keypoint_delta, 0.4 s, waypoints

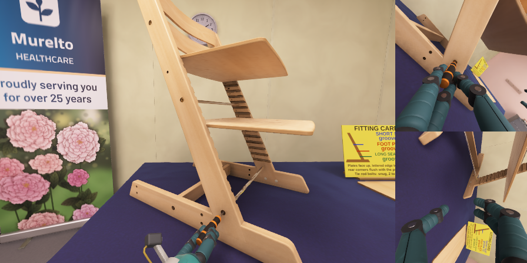R 422 141 247, -17 49 85, -11 -87 48, 46, tips 0 -32 145, 12 31 147, -12 32 146. L 33 262 322, 55 -3 84, 57 -72 -40, 0, tips 0 -9 148, 12 -36 158, -12 -14 157. Base. Head 5 7. Camera 363, 0 13 99, 100 0 0

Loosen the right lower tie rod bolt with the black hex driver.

R500501501501504498500496502t500500500i500500500m500500500 L501500504499501501501503499t500464469i500566478m500484501 B500500500 E500500
